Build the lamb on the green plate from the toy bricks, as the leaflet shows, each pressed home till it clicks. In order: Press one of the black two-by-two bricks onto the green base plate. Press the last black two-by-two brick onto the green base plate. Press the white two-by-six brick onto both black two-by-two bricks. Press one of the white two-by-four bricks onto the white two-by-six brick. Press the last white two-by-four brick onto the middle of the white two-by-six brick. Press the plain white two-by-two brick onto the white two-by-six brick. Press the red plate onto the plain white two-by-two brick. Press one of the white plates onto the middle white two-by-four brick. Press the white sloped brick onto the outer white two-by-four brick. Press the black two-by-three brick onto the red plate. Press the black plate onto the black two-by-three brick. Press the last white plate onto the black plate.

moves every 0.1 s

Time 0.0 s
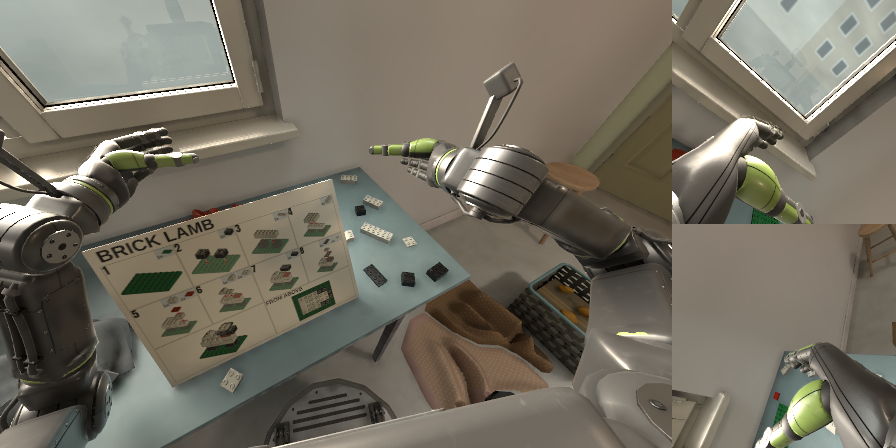C547 R527554350427524564568532566096t515488623i521606624m504606625r487607622l472604602e609571295 L428548340565511575575502434096t515512623i521394624m504394625r487393622l472396602e398610254 E490547

R500499499 L500499499
hold
R498500498499499501500
R494503496498497502500
R491506494496495504500
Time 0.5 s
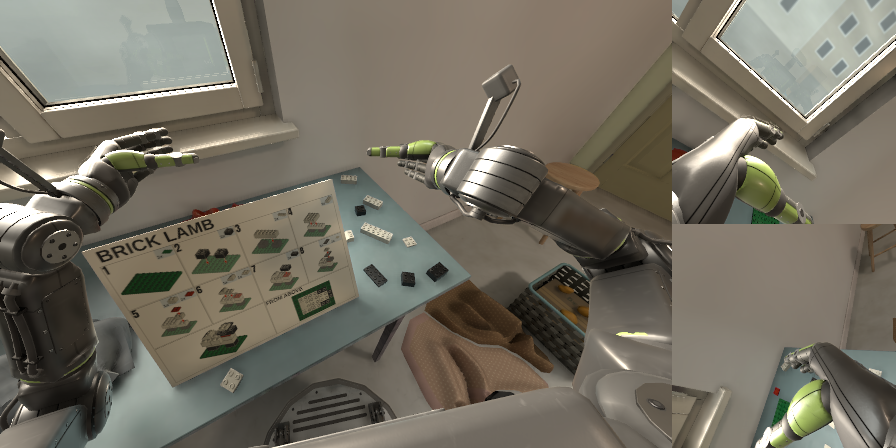C547 R525555349424524561565535567096t515488623i521606624m504606625r487607622l472604602e609571295 L428548340565512575575502434096t515512623i521394624m504394625r487393622l472396602e398610254 E490547

R488507493494493506500e499508498
R485508490492491507500e498510498
R482509487491489509500e497511497
R480509484489488512500e499513495
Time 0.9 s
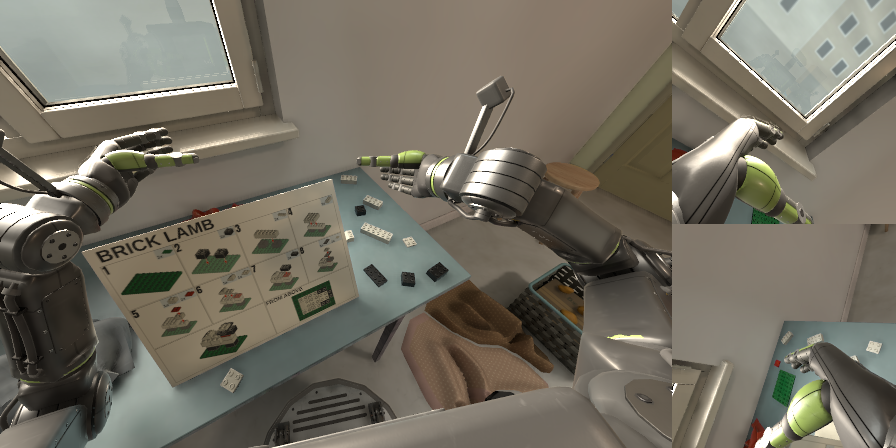C547 R518559344414521546550551570096t515488623i521606624m504606625r487607622l472604602e609575294 L428548340565512575575502434096t515512623i521394624m504394625r487393622l472396602e398610254 E490547

R478508481488487514500e499514494
R477506477486486516500e499515493
R477503474485485519500e499517491
R479497473484485522500e499519489
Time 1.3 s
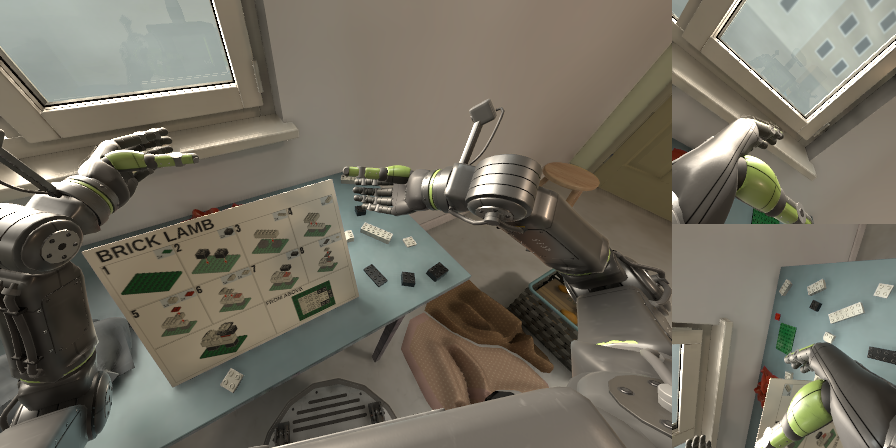C547 R507561334403504524519575564096t515488623i521606624m504606625r487607622l472604602e608582291 L428548340565511575575502434096t515512623i521394624m504394625r487393622l472396602e398610254 E490547

R482491472482486524500e499520488
R486485472481486526500e499520486
R492479473480487529500
R499473477478489532500
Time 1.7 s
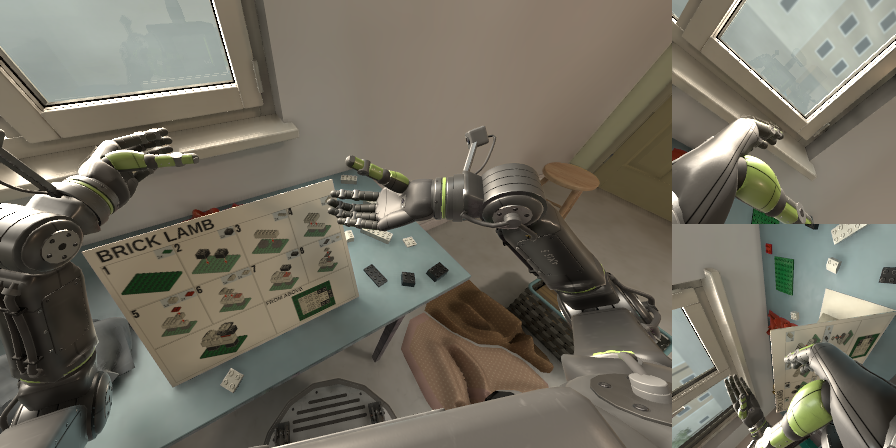C547 R503552322406468509474589538096t515488623i521606624m504606625r487607622l472604602e608591285 L428548340565511575575502434096t515512623i521394624m504394625r487393622l472396602e398610254 E490547

R507468482477490534500e499522478
R516465489476492536500e500521475
R526464497475495537500e500521472
R536465505474498538500e499520470
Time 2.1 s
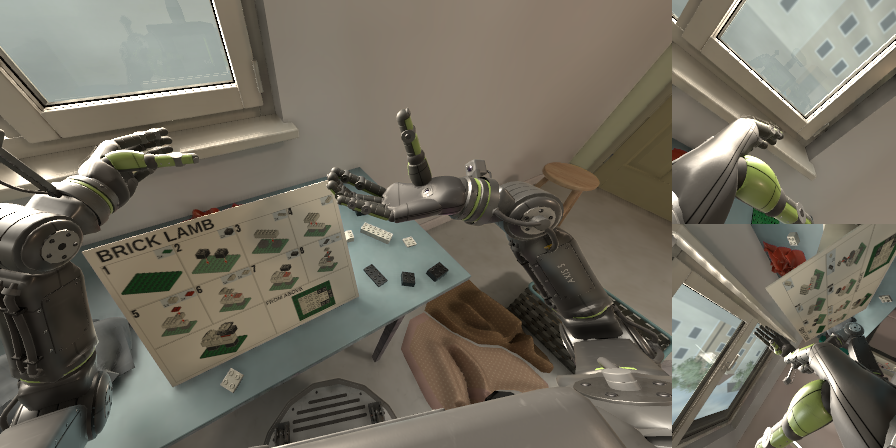C547 R512536319434428521427568503096t515488623i521606624m504606625r487607622l472604602e608600274 L428548340565511575575502434096t515512623i521394624m504394625r487393622l472396602e398610254 E490547

R546469513473500539500e499518468
R555476520472502539500e499517466
R563486526472505539500e499515464
R569497529471507538500e499512463
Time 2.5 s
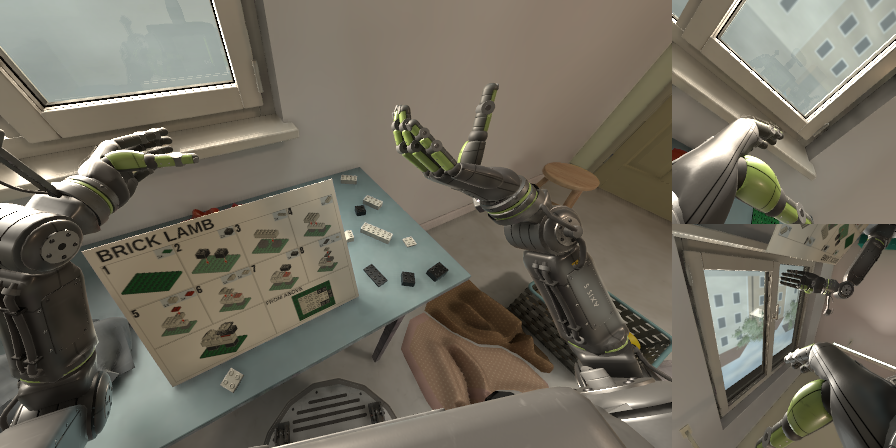C547 R539527330482420557402514489096t515488623i521606624m504606625r487607622l472604602e608606260 L428548340565511575575502434096t515512623i521394624m504394625r487393622l472396602e398610254 E490547

R573508529471508537500e499509462
R574518527471509535500
R573528523471510534500
R571535517472511533500
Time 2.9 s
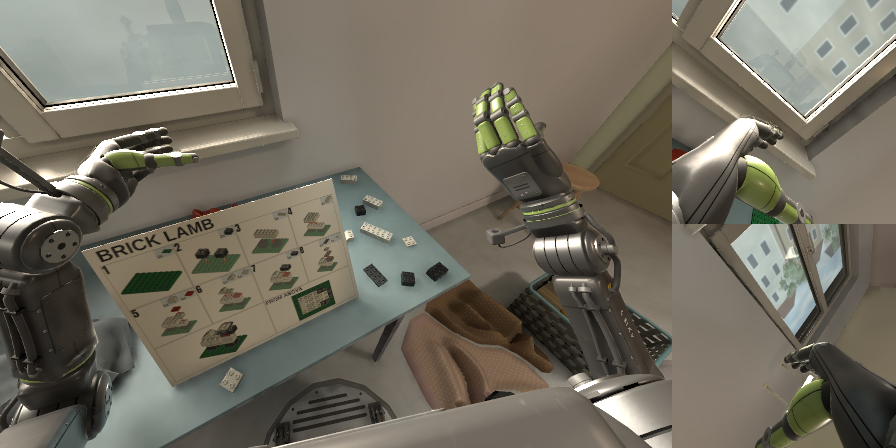C547 R573537342526454585408462508096t515488623i521606624m504606625r487607622l472604602e609608243 L428548340565511575575502434096t515512623i521394624m504394625r487393622l472396602e398610254 E490547

R566540510473511530500e498498465
R561544504473511528500e498496466
R555547498474510527500e498494468
R548547491476510525500e499493469
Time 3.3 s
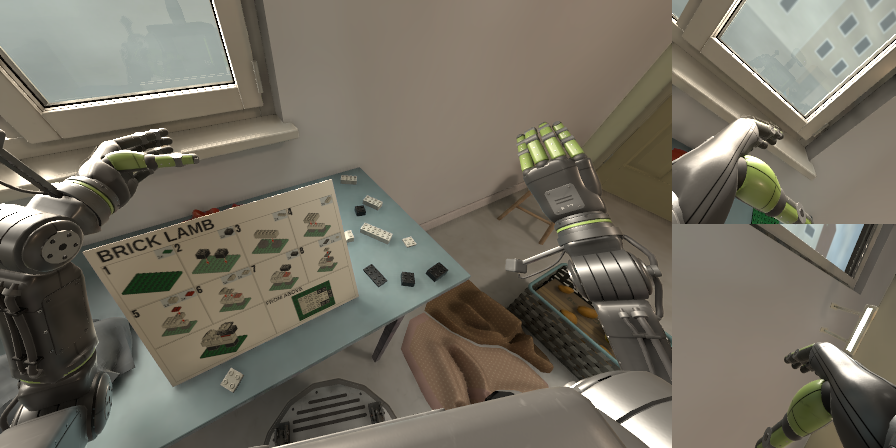C547 R597556344547500588430439537096t515488623i521606624m504606625r487607622l472604602e609606228 L428548340565511575575502434096t515512623i521394624m504394625r487393622l472396602e398610254 E490547

R541545486477510523500e499491471
R535542482478509521500e499490474
R529538479480508519500e499489476
R523535477481507517500e499489478
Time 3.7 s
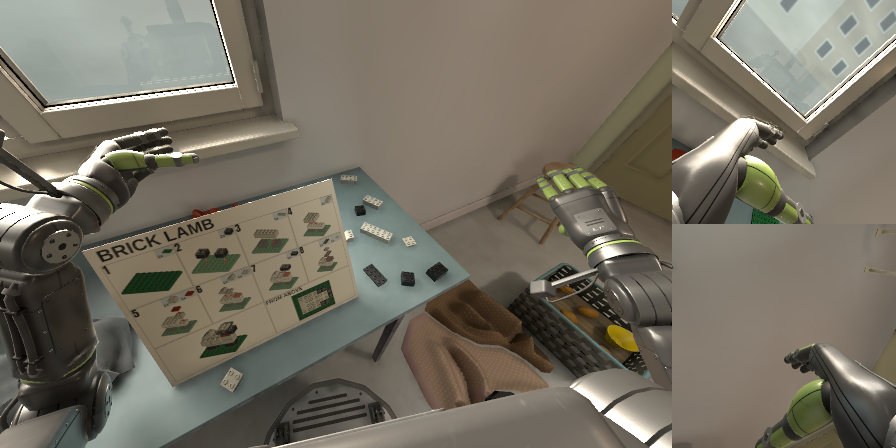C547 R614579334550547573460438568096t515488623i521606624m504606625r487607622l472604602e608602216 L428548340565511575575502434096t515512623i521394624m504394625r487393622l472396602e398610254 E490547

R518530477483506515500
R514526478485506514500
R510521479486505512500e500490486
R507517481488504510500
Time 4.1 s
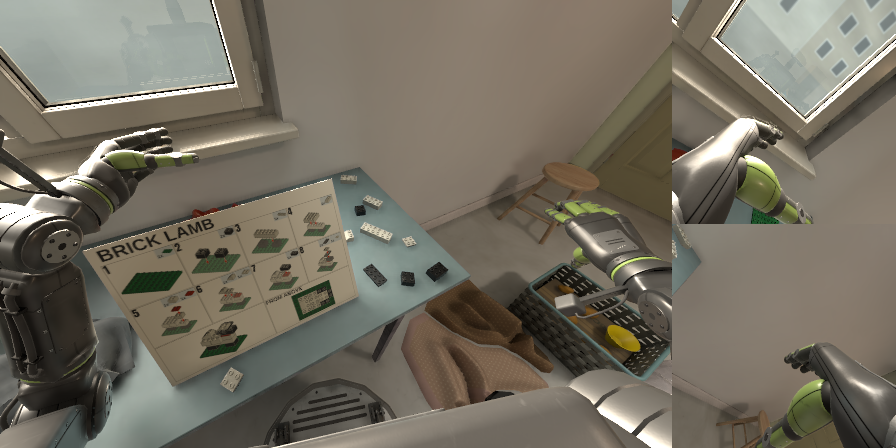C547 R620591324543571556477449583096t515488623i521606624m504606625r487607622l472604602e608596208 L428548340565511575575502434096t515512623i521394624m504394625r487393622l472396602e398610254 E490547

R505513483490503508500
R503510486492503507500
R502507489494502505500
R501504493496501503500
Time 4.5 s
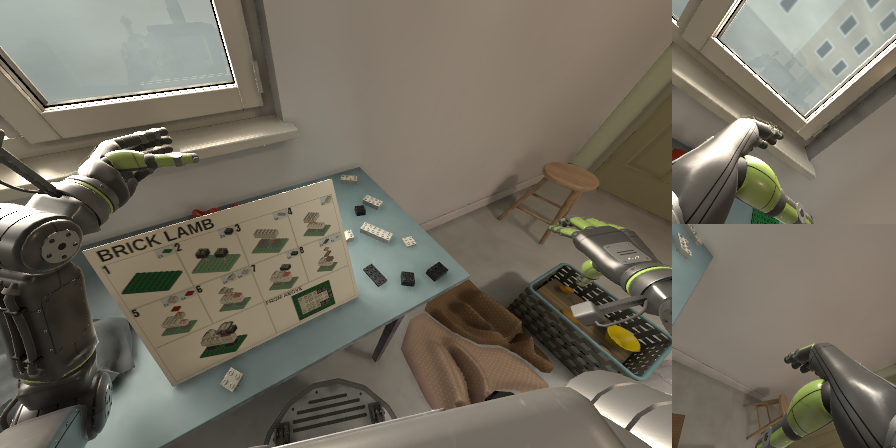C547 R621596318538580546485456589096t515488623i521606624m504606625r487607622l472604602e608593204 L428548340565511575575502434096t515512623i521394624m504394625r487393622l472396602e398610255 E490547

R501502497
hold
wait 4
R498498501
hold
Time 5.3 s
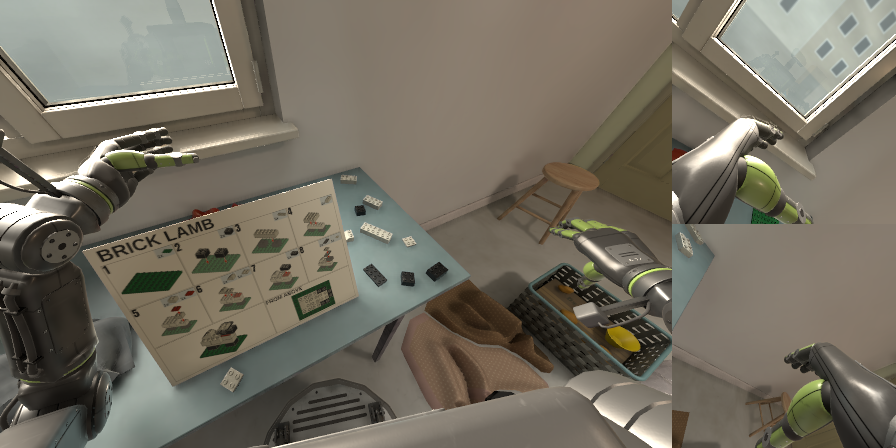C547 R621596317537581545485457589096t515488623i521606624m504606625r487607622l472604602e608592203 L428548340565511575575502434096t515512623i521394624m504394625r487393622l472396602e398610255 E490547

hold
hold
B500500503
B500499512
B499499523
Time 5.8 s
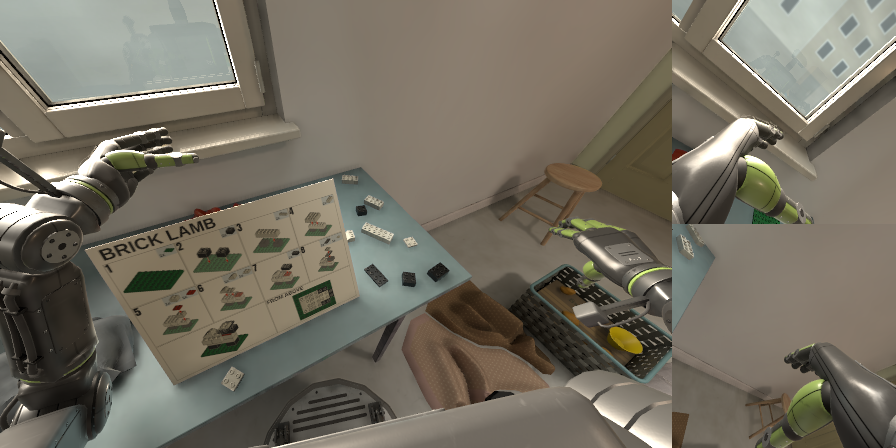C547 R621596317538581545485457589096t515488623i521606624m504606625r487607622l472604602e609592204 L428548340565511575575502434096t515512623i521394624m504394625r487393622l472396602e398610254 E490547

B499498534
B498498543
B498497552
B498496559
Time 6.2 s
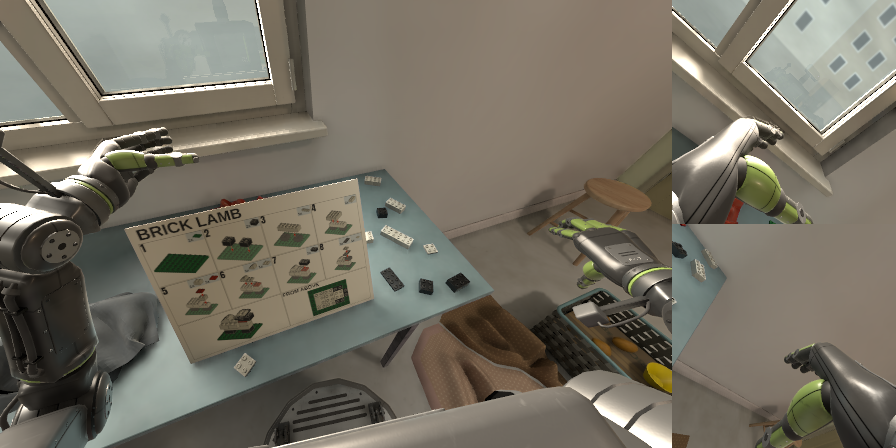C547 R621596317537581545485457589096t515488623i521606624m504606625r487607622l472604602e608592203 L428548340565511575575502434096t515512623i521394624m504394625r487393622l472396602e398610255 E490547

B498496567
B498496572
B498496576
B498495578
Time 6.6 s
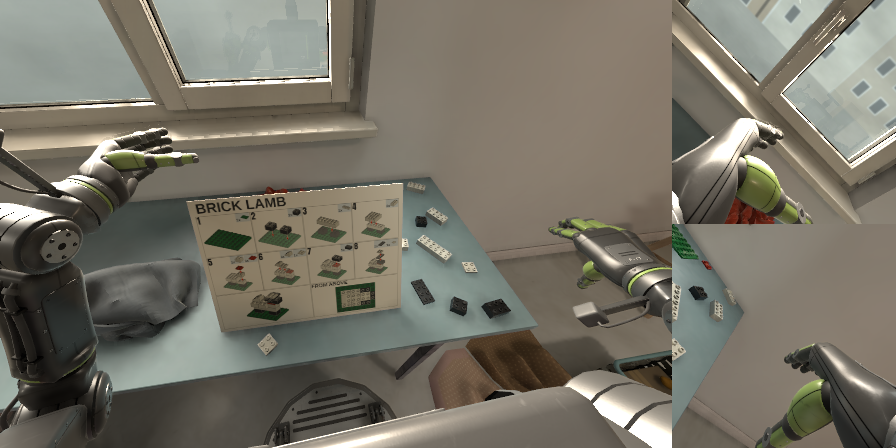C547 R621596317537581545485457589096t515488623i521606624m504606625r487607622l472604602e608592203 L428548340565511575575502434096t515512623i521394624m504394625r487393622l472396602e398610255 E490547

B497495579
B497495578
B498496577
B498496572
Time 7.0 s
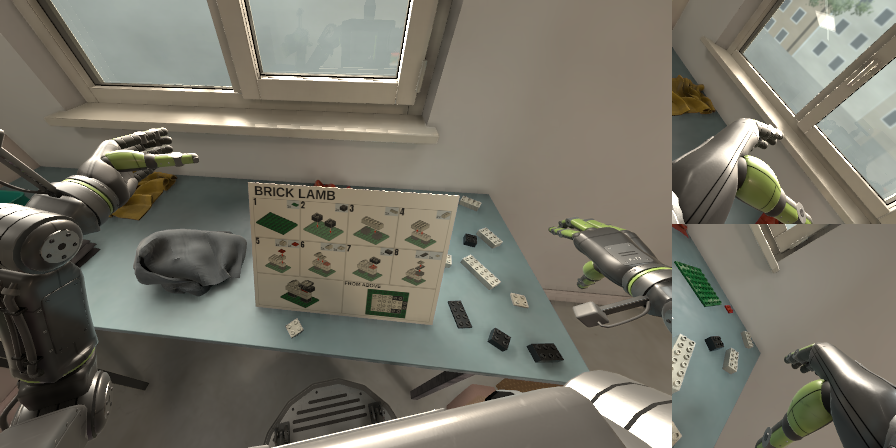C547 R621596318537581545485457589096t515488623i521606624m504606625r487607622l472604602e608592204 L428548340565511575575503434096t515512623i521394624m504394625r487393622l472396602e398610255 E490547

B498496567
B498497561
B498497554
B498497545
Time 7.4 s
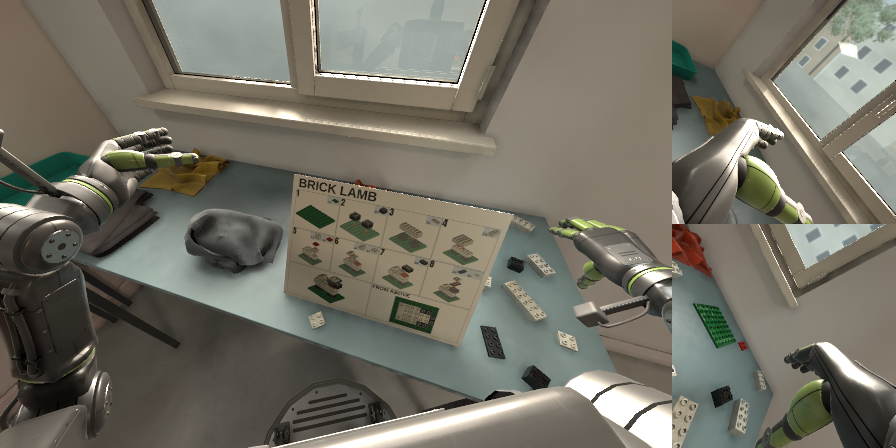C547 R621596317538581545485457589096t515488623i521606624m504606625r487607622l472604602e608592203 L428548340565511575575502434096t515512623i521394624m504394625r487393622l472396602e398610254 E490547

B499498535
B499499525
B500499514
hold
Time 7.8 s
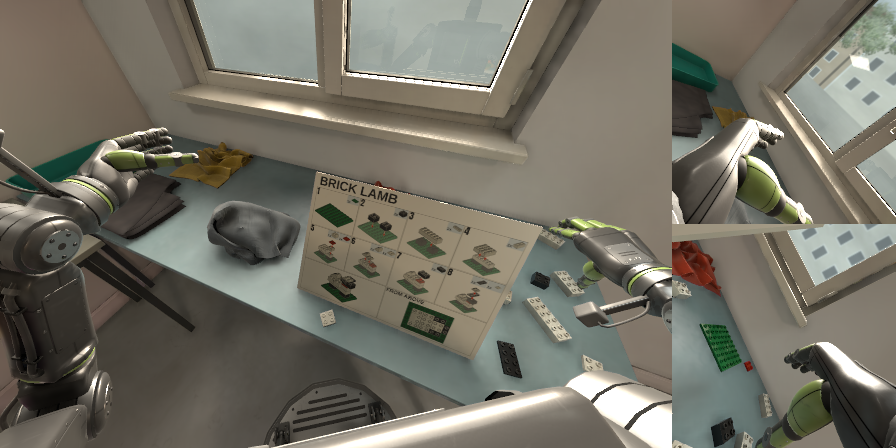C547 R621596317538581545485457589096t515488623i521606624m504606625r487607622l472604602e608592203 L428548340565511575575502434096t515512623i521394624m504394625r487393622l472396602e398610255 E490547

hold
hold
hold
hold
E487499
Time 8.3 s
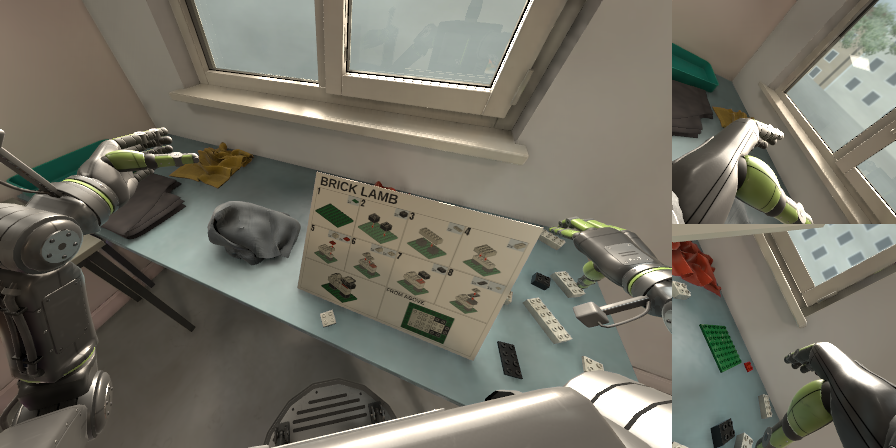C547 R621596317538581545485457589096t515488623i521606624m504606625r487607622l472604602e608592203 L428548340565511575575502434096t515512623i521394624m504394625r487393622l472396602e398610255 E490547

E460498
E425496
E394494
E374493
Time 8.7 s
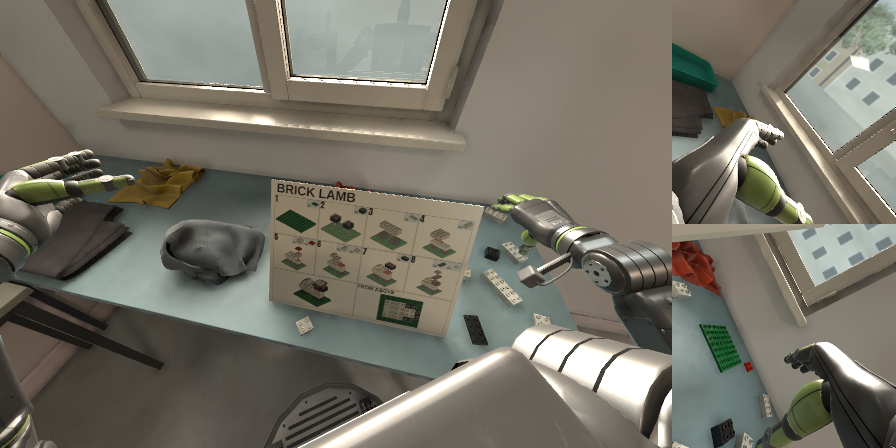C546 R602596339528581552468457584096t515488623i521606624m504606625r487607622l472604602e611593225 L408548324549511586587502450096t515512623i521394624m504394625r487393622l472396602e395610234 E479546

E370493
E383494
E410495
E447497
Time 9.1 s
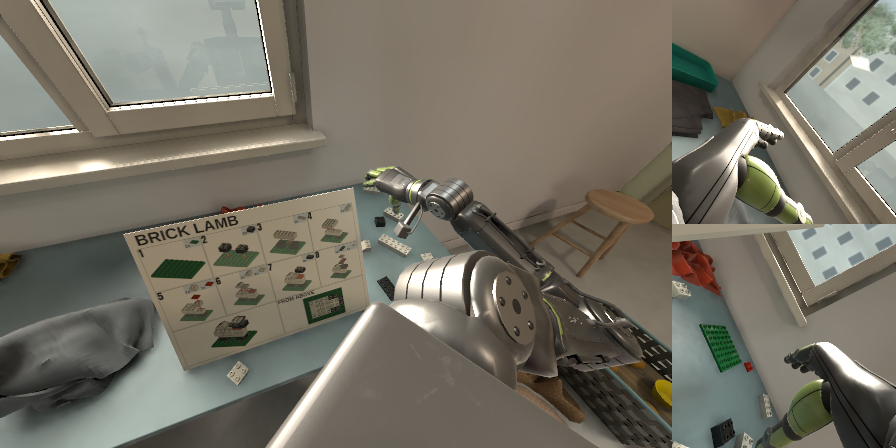C544 R531597376498581559430457556096t515488623i521606624m504606625r487607622l472604602e597593282 L372549264499511599600502501096t515512623i521394624m504394625r487393622l472396602e406611180 E449544

hold
hold
hold
hold
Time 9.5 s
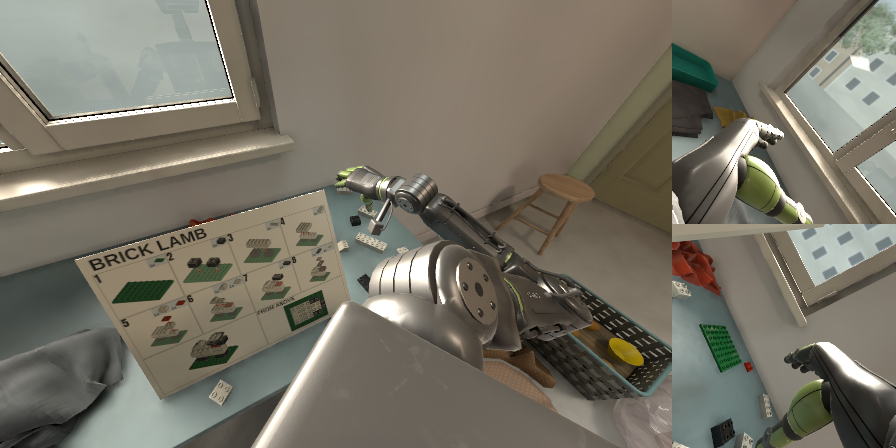C544 R511597378490581558423457547096t515488623i521606624m504606625r487607622l472604602e590593294 L368549247486511598599502514096t515512623i521394624m504394625r487393622l472396602e414611168 E441544

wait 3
Ri499500500m500491500r500498500
Ri497500500m500470494r500475500l501490505
Ri495500500m501447474r501445484l504460505
Ri495500500m502450454r502441459l507438483
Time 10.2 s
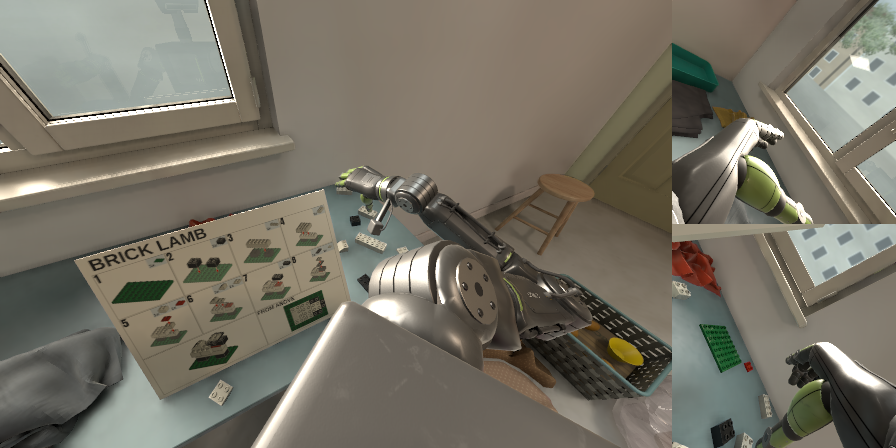C544 R511597378490581558423457547080t515488623i517605624m505561609r488564614l474576610e590593294 L368549247486511598599502514096t515512623i521394624m504394625r487393622l472396602e414611168 E441544

Rm502471457r502463446l506449456
Rr501488463l503476456
Rr501499485l500498474
Rr501500496l500500494
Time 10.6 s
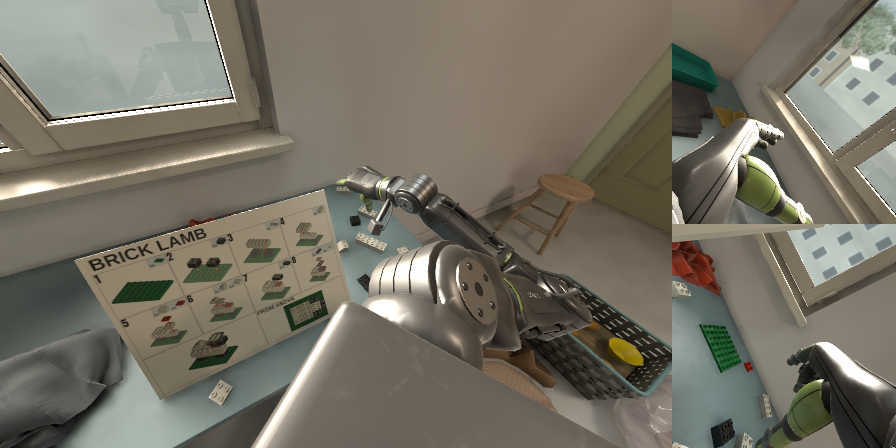C544 R511597378490581558423457547072t515488623i515605624m506544575r490540568l478539562e590593294 L368549247486511598599502514096t515512623i521394624m504394625r487393622l472396602e414611168 E441544

Rl501500498
R499500501498501500500t500508502i500486502r500500499l501500498
R499502503494504501500t500512502i500483502e492509508
R500504506490507503500t500512501i500485501e487515513
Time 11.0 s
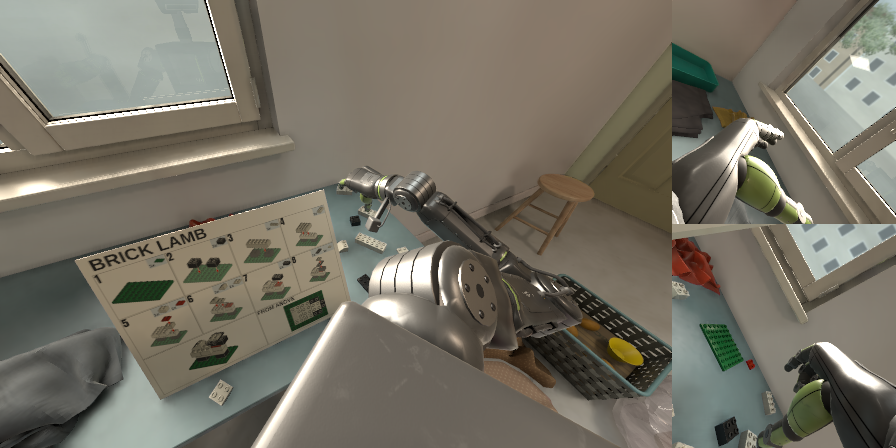C544 R512598379491583555424458550059t515495625i515593626m506544574r490540566l479539560e588595296 L368549247486511598599502514096t515512623i521394624m504394625r487393622l472396602e414611168 E441544

R501507508487509504500t500511500i500489500e489509516
R502508509486509504500t500509500i500489500
R504510510486510504500t500510500i500495500
R505511511486510505500t500510500i500496500
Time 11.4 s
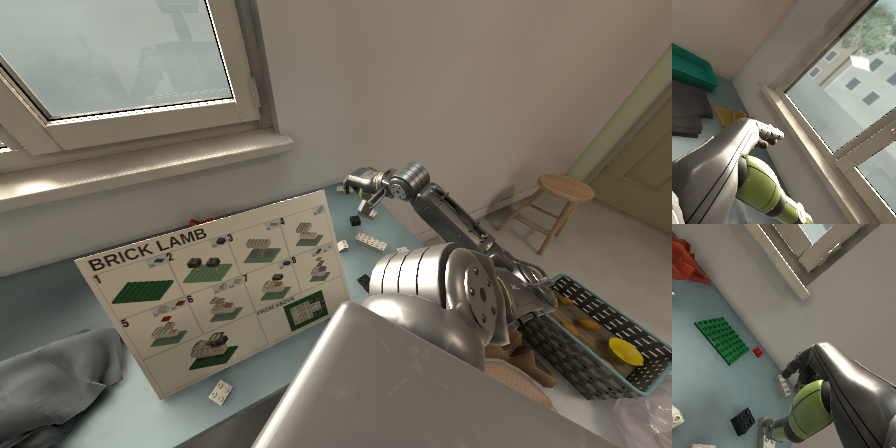C544 R513602382492592538435466568040t515507625i515580626m506544574r490540566l479539560e585597302 L368549247486511598599502514096t515512623i521394624m504394625r487393622l472396602e414611168 E441544

R505512511487509506500t500501500
R506513511487509506500t500507499i501487498m500500498r500500498l500501499
R507513510487509506500t500502500i500498500m500499500r500500499
R507513510488510507500t500503500r499500500
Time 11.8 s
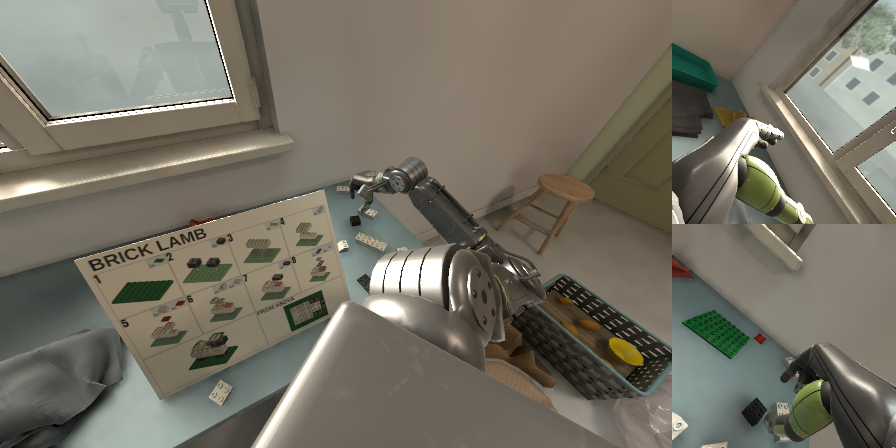C544 R516609387486597518450477584029t515515625i515574625m506543574r490540565l479539559e583597306 L368549247486511598599502514096t515512623i521394624m504394625r487393622l472396602e414611168 E441544

R507514509488510508500t500501500m500500501r500500501l500500501
R506514509488509508500
R505513508488509508500
R504512507489510508500
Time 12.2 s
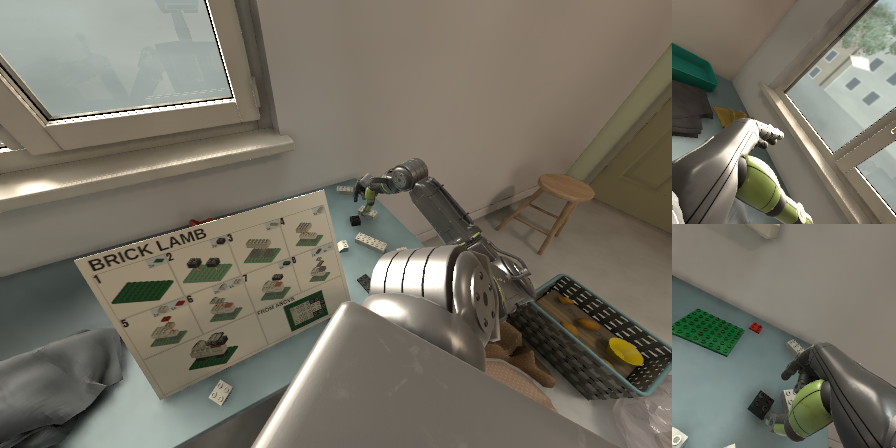C544 R518615390475597503465488593030t515516624i515577626m506543574r490540566l479539560e580599308 L368549247486512598599502514096t515512623i521394624m504394625r487393622l472396602e414611168 E441544

R503512506489510509500
R502512504490509509500
R501511503491508509500
R501508502493506507500
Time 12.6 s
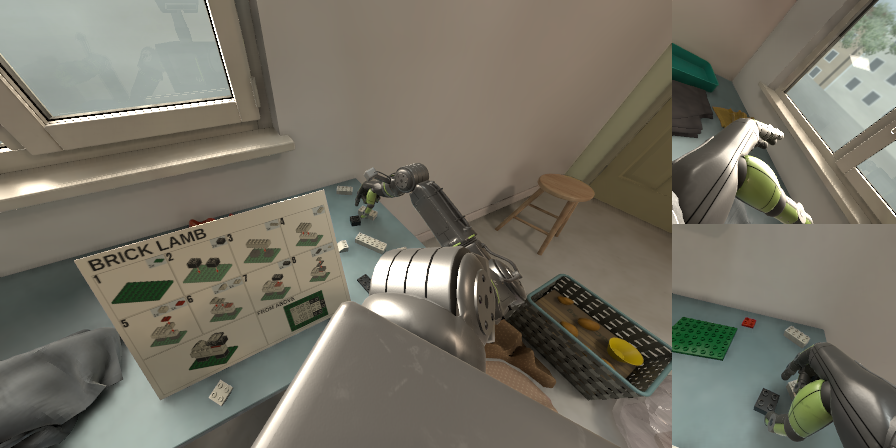C544 R519620392462592493479499598030t515516624i515577626m506544574r490540566l479539560e578602309 L368549247486512598599502514096t515512623i521394624m504394625r487393622l472396602e414611168 E441544

R500504501
R499500500499501501500
hold
hold
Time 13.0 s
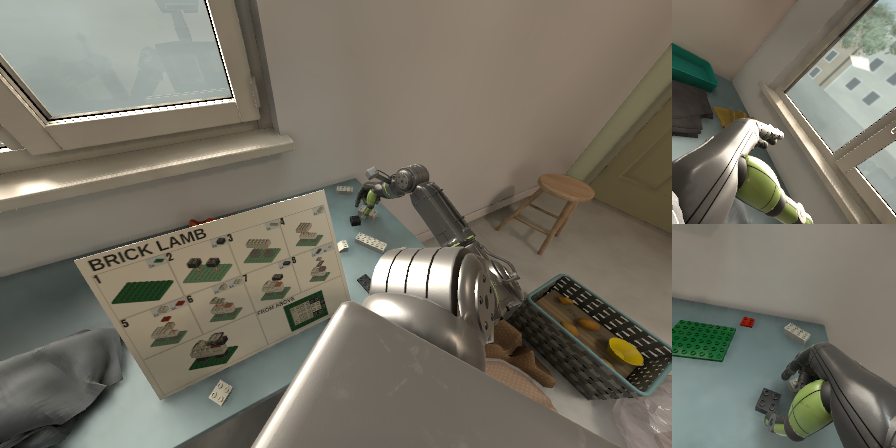C544 R519621392460591492480500598030t515516624i515577626m506544574r490540566l479539560e577603309 L368549247486511598599502514096t515512623i521394624m504394625r487393622l472396602e414611168 E441544

R495504497t500502500i500498500
R491509496501500499500t500507499i500493499m500500499r500500499l500500499
R492515497t500504500i500497500r499500500
R496518498t499500500i500501500m500500501r499500500
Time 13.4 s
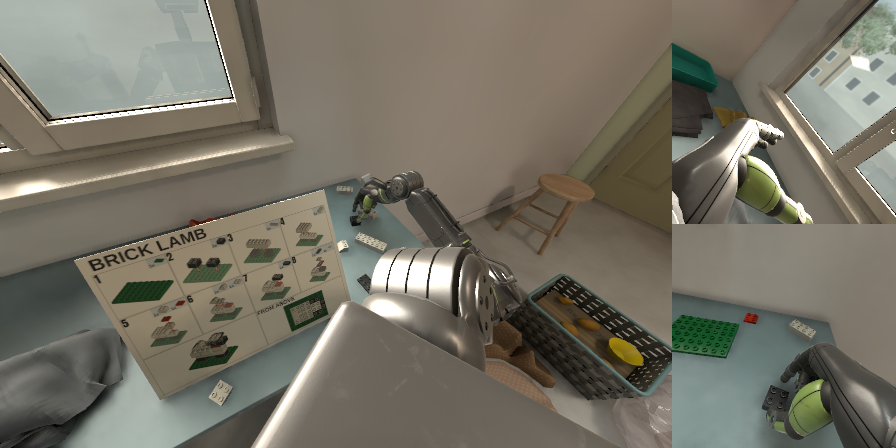C544 R516626391461592492480500598023t515520624i515573625m506543574r490540566l478539559e576604308 L368549247486511598599502514096t515512623i521394624m504394625r487393622l472396602e414611168 E441544

R499516499m500500501r500500501
R499511500t500498500
Rt500499500l501500500
hold
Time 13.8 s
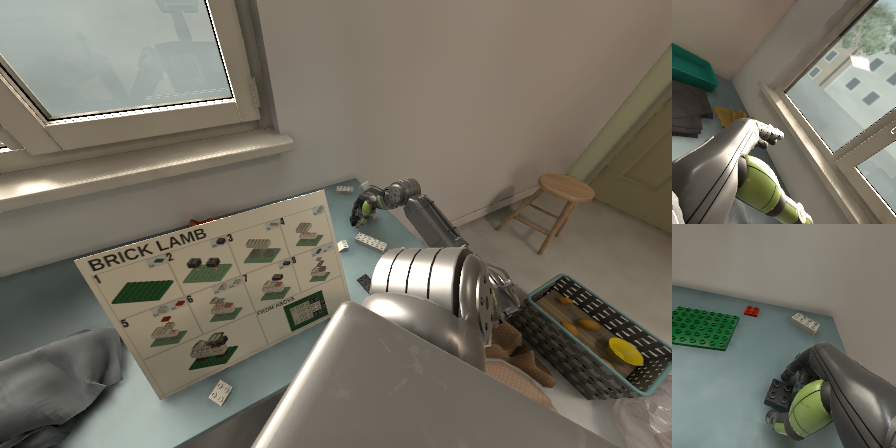C544 R516630391460592492480500598027t515518624i515576625m506543575r490540566l479539559e575606306 L368549247486511598599502514096t515512623i521394624m504394625r487393622l472396602e414611168 E441544

R500499499
hold
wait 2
Rt500505500i500495500
hold
